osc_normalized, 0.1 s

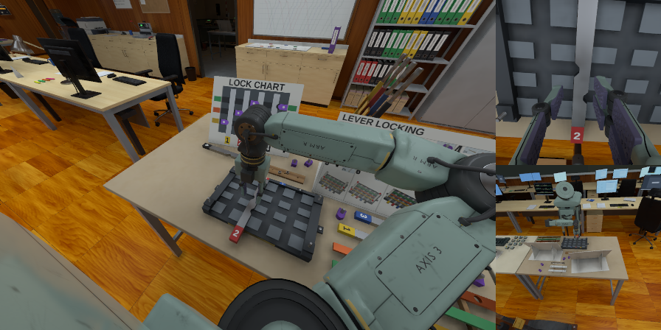R 527 169 85, 0 0 -100, 7 -100 0, 41. Base. Camera 230 36 513, 65 32 -68, 44 -90 0

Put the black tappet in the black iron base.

[0.107, 0.115, 0.026, 0.001, -0.001, 0.176, 0.30, 0.000, 0.000, 0.000]
